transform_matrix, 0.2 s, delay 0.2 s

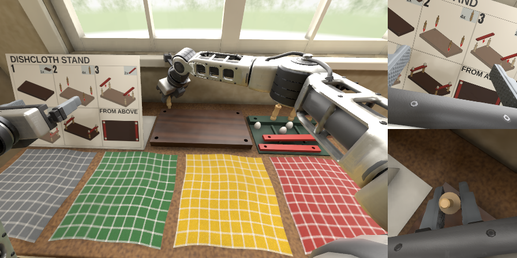R 672 -89 85, 51 26 -82, 46 -89 0, 20. L 507 202 217, 96 -17 -21, -18 -98 0, 110. Base. Head -18 42. Camera 119 -26 407, 71 -23 -67, -31 -95 0
right matrix: 0.725 0.462 0.511 0.672 0.378 -0.887 0.265 -0.089 0.575 0.002 -0.818 0.085; gripper: 0.020
left matrix: 0.204 -0.178 0.963 0.507 -0.040 -0.984 -0.174 0.202 0.978 -0.003 -0.207 0.217; gripper: 0.110
base: 0.000 0.000 0.000
head: -0.315 0.734

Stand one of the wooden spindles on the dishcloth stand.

right matrix: 0.725 0.461 0.511 0.674 0.378 -0.887 0.264 -0.079 0.575 0.002 -0.818 0.080; gripper: 0.000
left matrix: 0.204 -0.178 0.963 0.507 -0.040 -0.984 -0.173 0.202 0.978 -0.003 -0.207 0.217
